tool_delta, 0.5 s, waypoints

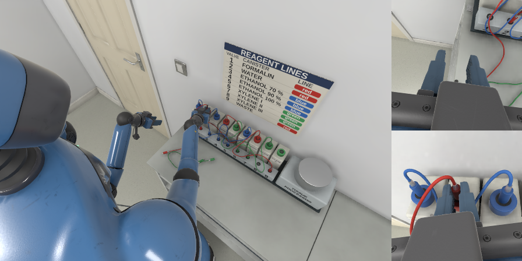R 11 886 760, 37 42 83, 91 0 -40, 12. L -269 858 672, 42 74 53, 78 0 -62, 33. Base. Camera 1065, -5 82 57, 100 6 0

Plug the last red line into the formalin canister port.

R503501497500500500488 L502499503500500500500 B500500500
